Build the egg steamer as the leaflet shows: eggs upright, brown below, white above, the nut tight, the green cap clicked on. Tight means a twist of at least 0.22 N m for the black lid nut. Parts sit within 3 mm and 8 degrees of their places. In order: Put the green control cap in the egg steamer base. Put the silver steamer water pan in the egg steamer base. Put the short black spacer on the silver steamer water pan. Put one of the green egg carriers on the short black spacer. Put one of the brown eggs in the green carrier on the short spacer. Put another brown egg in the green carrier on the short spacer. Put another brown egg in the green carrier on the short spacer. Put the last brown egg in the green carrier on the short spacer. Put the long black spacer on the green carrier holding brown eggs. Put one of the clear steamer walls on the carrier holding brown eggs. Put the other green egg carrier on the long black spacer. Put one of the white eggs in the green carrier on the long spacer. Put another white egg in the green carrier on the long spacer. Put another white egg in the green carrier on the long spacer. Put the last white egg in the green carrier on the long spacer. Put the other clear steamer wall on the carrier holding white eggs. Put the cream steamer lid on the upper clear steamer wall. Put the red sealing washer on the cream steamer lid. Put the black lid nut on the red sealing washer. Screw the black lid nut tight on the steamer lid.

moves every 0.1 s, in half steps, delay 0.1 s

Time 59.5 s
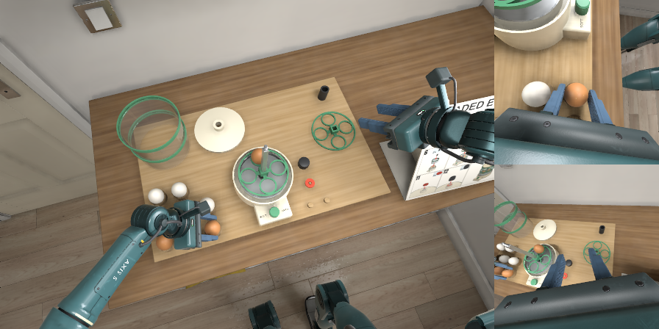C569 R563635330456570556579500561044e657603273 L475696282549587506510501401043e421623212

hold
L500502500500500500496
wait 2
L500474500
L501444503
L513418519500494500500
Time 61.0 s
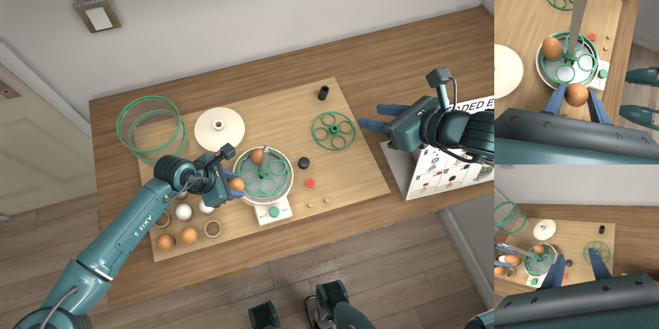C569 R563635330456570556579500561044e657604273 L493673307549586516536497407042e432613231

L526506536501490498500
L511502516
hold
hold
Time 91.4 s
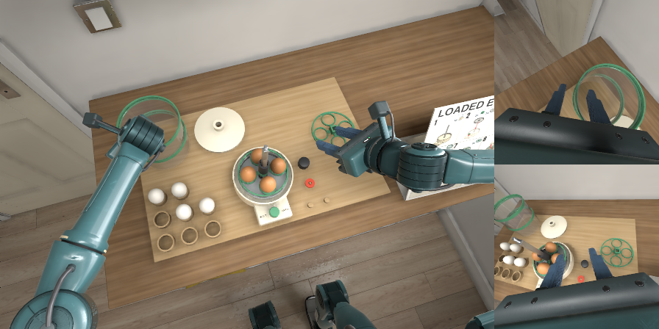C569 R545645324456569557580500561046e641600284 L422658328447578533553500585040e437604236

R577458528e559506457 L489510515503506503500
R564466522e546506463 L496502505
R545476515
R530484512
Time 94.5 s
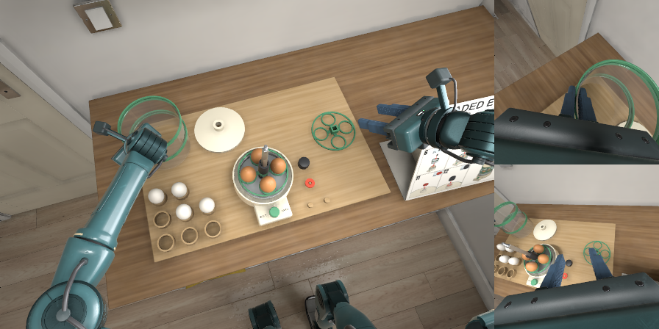C569 R563635330456570556579500561046e657602273 L420669331447576537556500583008e437610237

L502438501
L513408500502506501500
L530398499502512501500
L553400499500522500500
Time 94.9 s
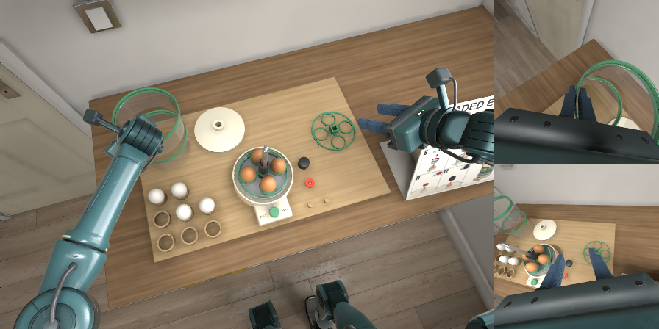C569 R563635330456570556579500561046e657602273 L422655331447576538559500581008e437606236

L574410500500532500500e499454478
L585416499500538500500e501456479
L587416500500538500500
L587418500500538500500
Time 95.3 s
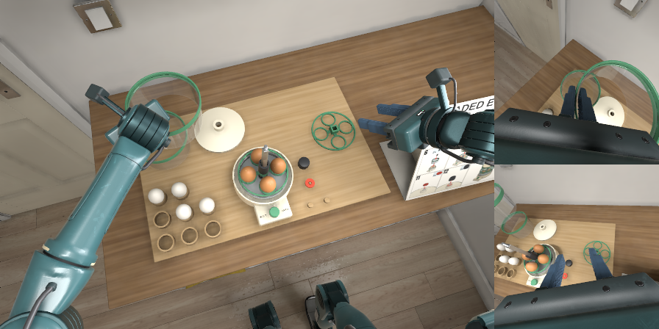C569 R563635330456570556579500561046e657602273 L437636330457576549576501565008e437596232

L589420500501538498500
L598434497501538498500
L607452496500538500500
L615472497500538500500
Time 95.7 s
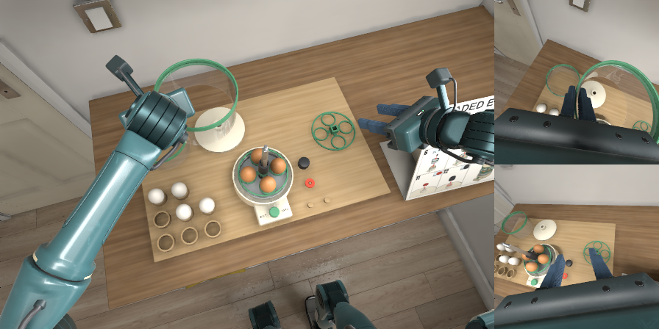C569 R563635330456570556579500561046e657602273 L457621330472576559591501542008e438590230

L617484497500538500500e519486513
L616496495500540500500e518490515
L608506494501540498500e514498515
L577542496501540498500
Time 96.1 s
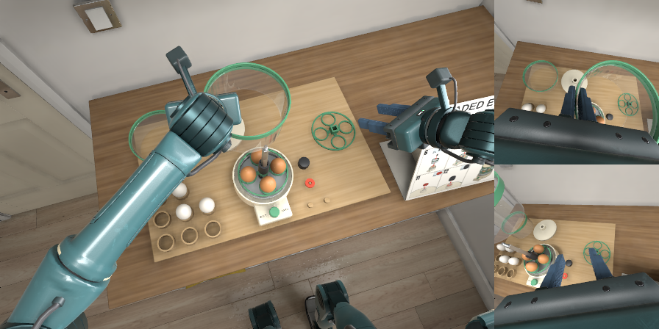C569 R563635330456570556579500561046e657602273 L482619329489576564599502514008e442588233

L540580499501538498500
L515606499501538498500
L507614498500538500500
L507616498500538500500
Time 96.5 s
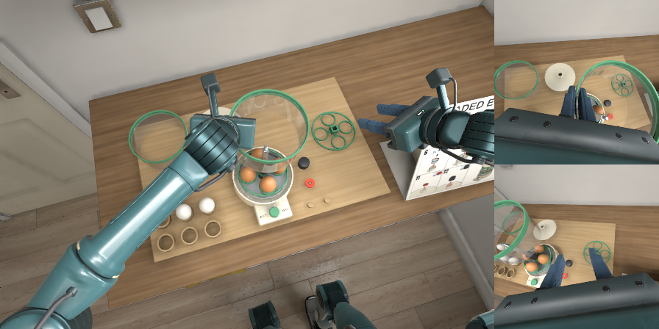C569 R563635330456570556579500561046e657602273 L490636329508576565599502486008e439595234

L507614498500538500500e478560497
L505606497501536498500e485552499
L503592499501530498500e488550498
L503568499500522500500
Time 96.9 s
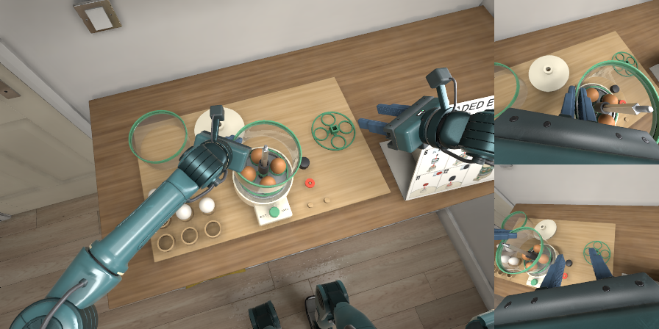C569 R563635330456570556579500561046e657602273 L491659329525576560592502460008e434608234

L501542498500514500500
L501518498
hold
hold
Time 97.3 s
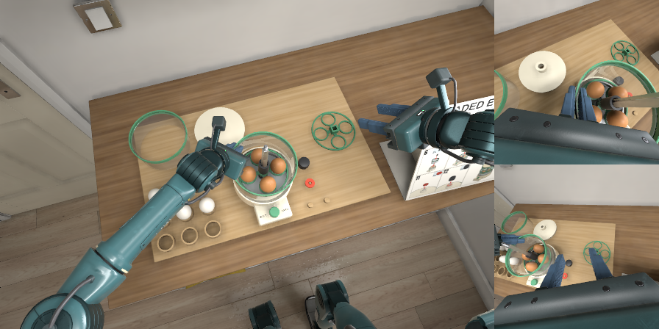C569 R563635330456570556579500561046e657602273 L492667328530576558588502452008e433614234

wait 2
L502512501499502497500
L502524501
L502524501
L504514499
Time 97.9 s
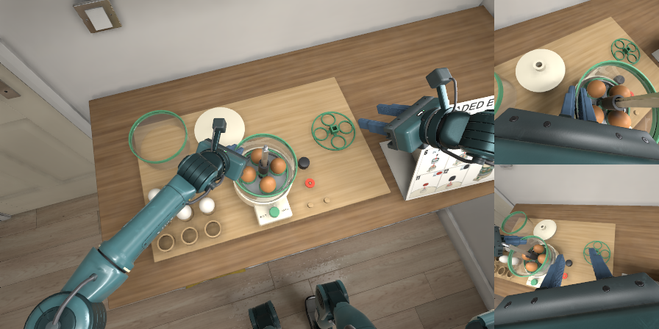C569 R563635330456570556579500561046e657602273 L492670329531576557587501451008e434616234

L505508497
L503508497499500497500
L500508500497500495500
L497506501497500495500
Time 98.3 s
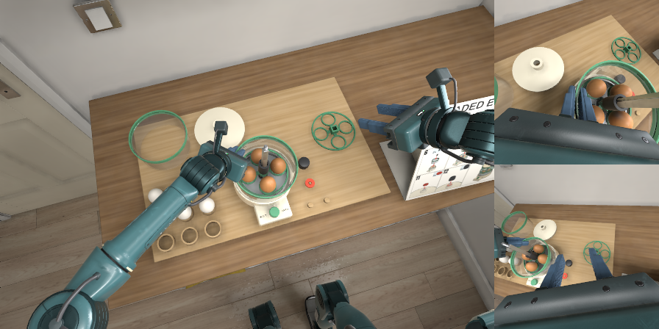C569 R563635330456570556579500561046e657602273 L493673328531576557587500451008e434617235

L497506501497500495500
L497510501497500495500
L496512501
L496512501499500497500
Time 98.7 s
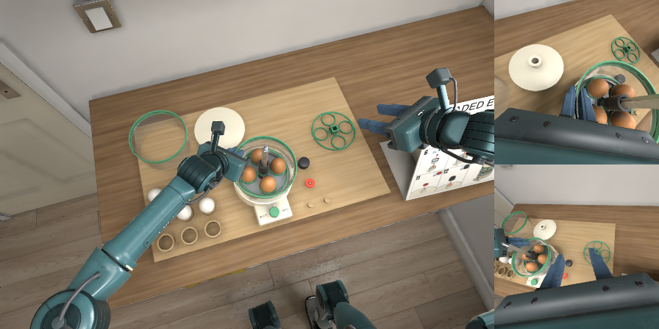C569 R563635330456570556579500561046e657602273 L492675329534576556587497451008e434619235

L497508501
hold
hold
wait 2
L498500499500500500515
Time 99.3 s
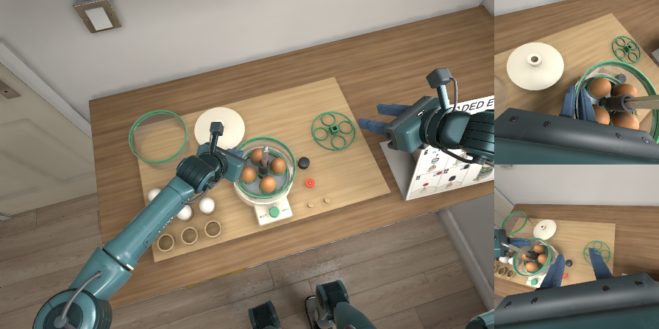C569 R563635330456570556579500561046e657602273 L492676329535576555587496451008e434620235

L498500499500500500514
hold
hold
hold
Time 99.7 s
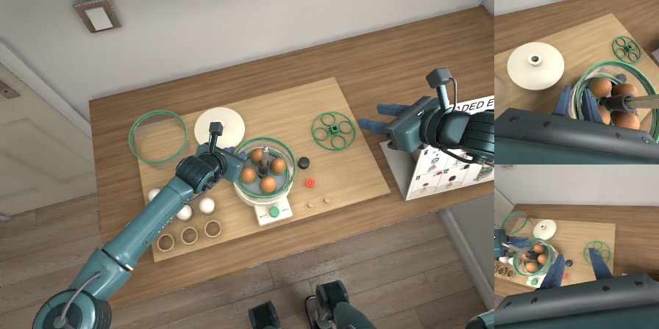C569 R563635330456570556579500561046e657602273 L492676329535576555587496451022e434620234

hold
R500524513498504499500 L494480487
R502550526497508497500 L484456473
R502576539495514496500 L469434462502496501500
R502588545495518496500 L458426454502490501500
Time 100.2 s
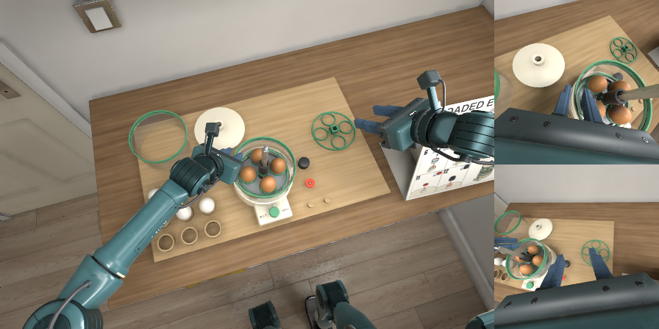C569 R563642334459572557581500558046e656604274 L489670325534576555587496452022e431618232

R503596547495518496500e468518532 L447424450504482499500e464464431
R505598548495518496500e466520531 L436428451504476499500e466468425
R504598550494518498500e464526532 L430432451506472500500e469476422
R502598549494518498500e459530533 L427434452506470502500
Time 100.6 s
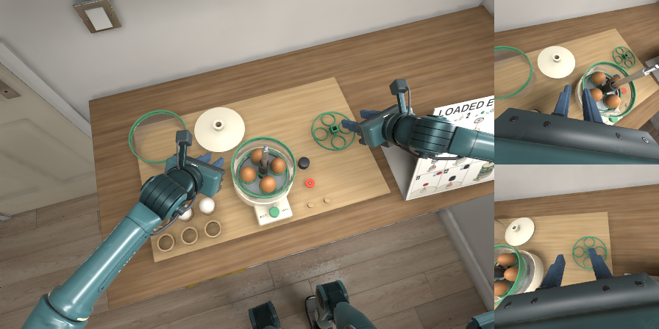C569 R564662344469575558588500547046e649608281 L477654315526574562593497464022e424611217

R502596549494518498500 L427434452506470502500
R503596547494518498500 L429434453506470502500
R502586543494516498500 L434440457506472502500
R502574537494514498500 L445450462504476501500
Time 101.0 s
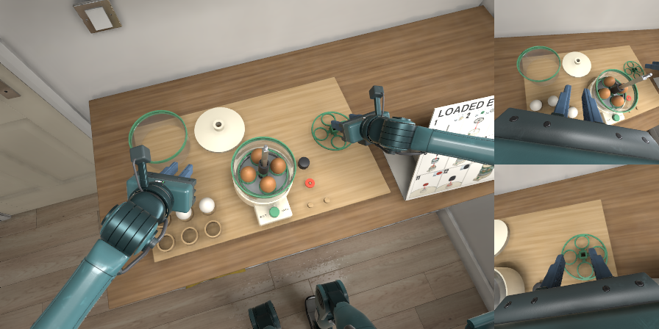C569 R565683354478578558594500535046e640615287 L462640305510570570599500486022e419609202

R503554528496512499500 L460464474504484501500
R502536520498508499500 L474476483502490501500
R499516508 L486488491500494500500
hold
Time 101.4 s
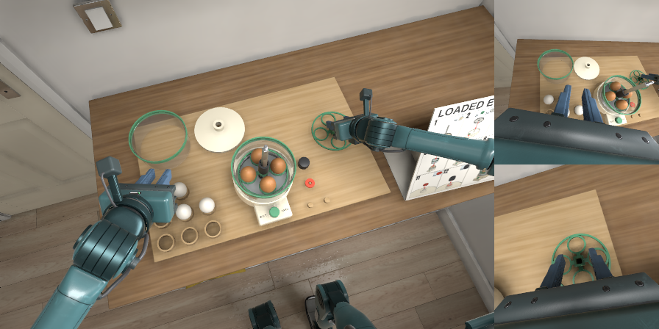C569 R565693359483580558596500528046e634621291 L454633299502569572600500497022e418610194

hold
hold
hold
R501520498e492502504
R499538496
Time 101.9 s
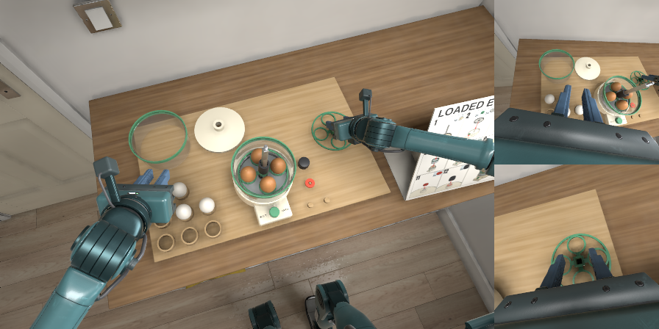C569 R565694359483580558596500528046e633622291 L454633299502569572600500497022e418609193

R499540497501500498500
R500530500
R500516500
hold
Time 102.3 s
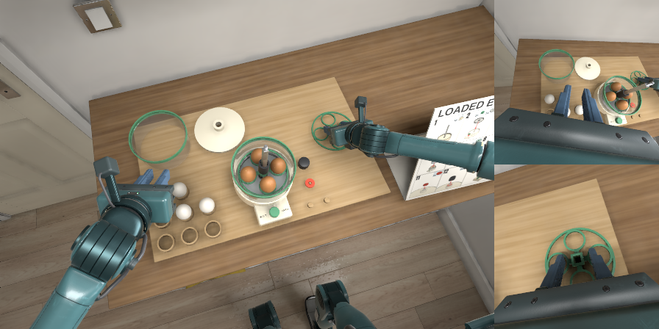C569 R565701359484580558596499528046e631624292 L454633299502569572600500497022e418609193

hold
R500500500
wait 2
R500500500500500500460
R500500500500500500460
R500500500500500500460
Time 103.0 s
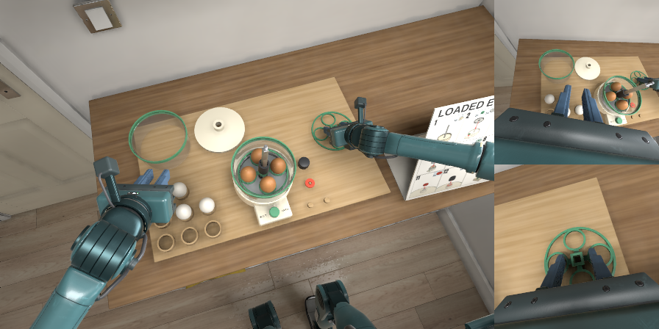C569 R565701358484580558596499528041e631625292 L454633299502569572600500497022e418609193

hold
hold
hold
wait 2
R499472497500508500500
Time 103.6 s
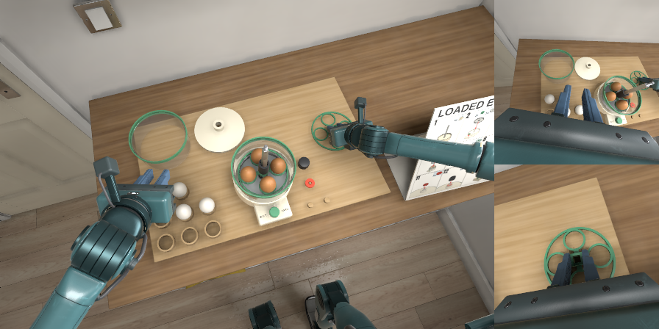C569 R565701358484580558596499528021e631625292 L454633299502569572600500497022e418609193

R494442494500516500500
R476418483500518500500
R460410469500518500500e477454507
R451404464500516500500e468448508
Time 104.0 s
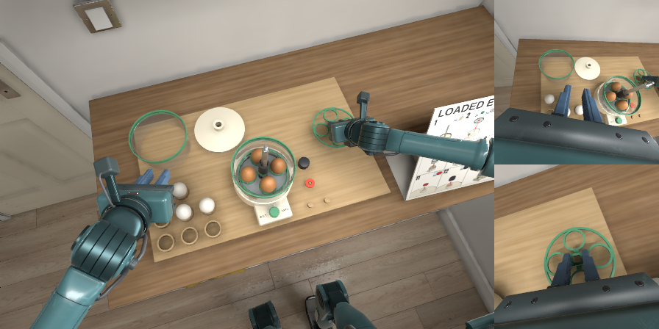C569 R563691357489580559598499520021e631621292 L454633299502569572600500497022e418609193

R450406462500514500500
R448406461500510500500
R447408463500508500500
R445406462
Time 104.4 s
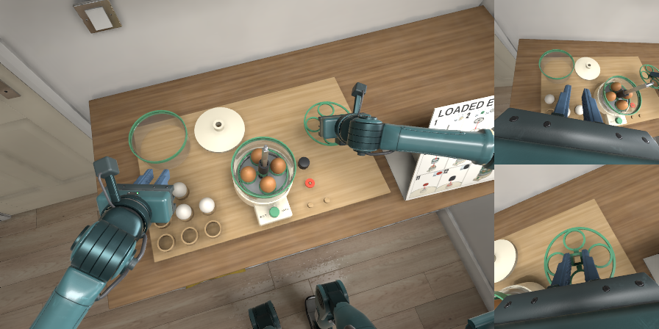C569 R552671349495579561600499510021e624611293 L454633299502569572600500497022e418609193

R445406462e461448497
R445406462500496500500e462446494
R444410460500494500500
R435420455498490499500
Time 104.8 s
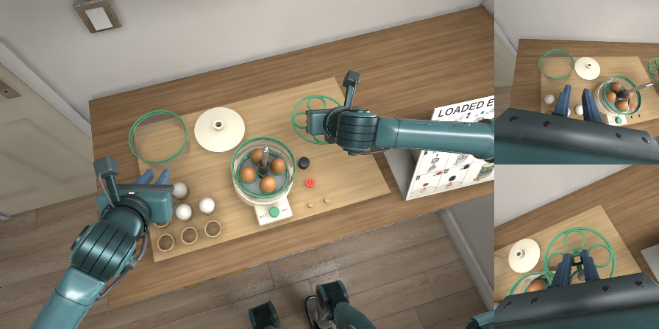C569 R541651342495579561600499509021e616600293 L454633299502569572600500497022e418609193

R426432450498488499500
R416452442500486500500
R411472438502484501500
R414492441500482500500
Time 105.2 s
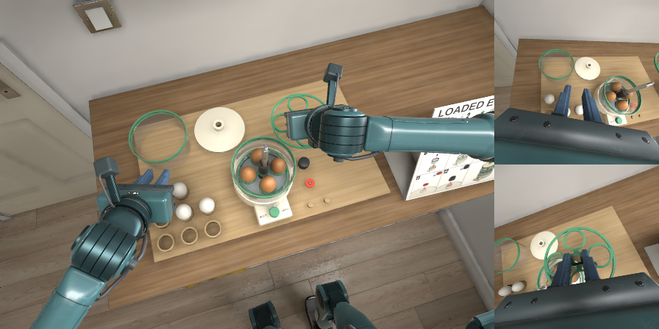C569 R526637331491580560599499517021e605593291 L454633299502569572600500497022e418609193

R423504447500482500500
R444508460500488500500
R464504475
R483502488
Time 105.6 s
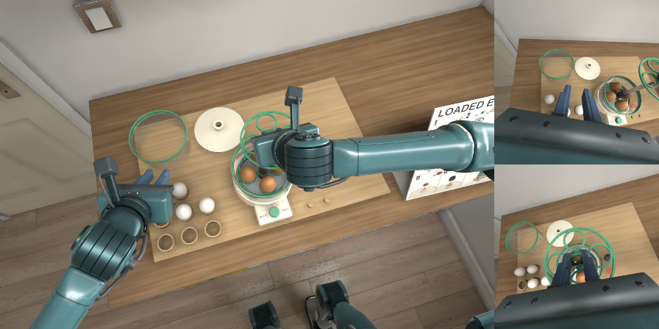C569 R510636320484579559596498528021e593592290 L454633299502569572600500497022e418609193

hold
R500500500
hold
hold
R500520500e502502501
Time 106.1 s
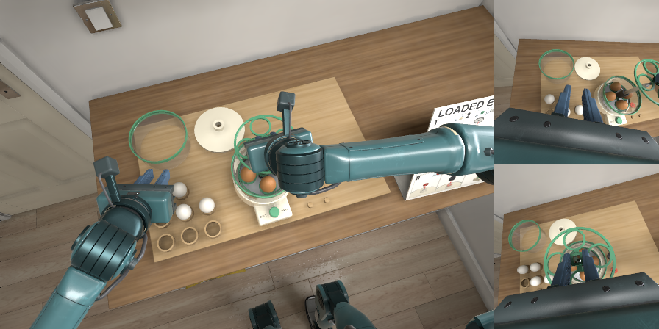C569 R508637318484579559596499528021e591592289 L454633299502569572600500497022e418609193

R500542500
R500554500
R500560500
R500576500
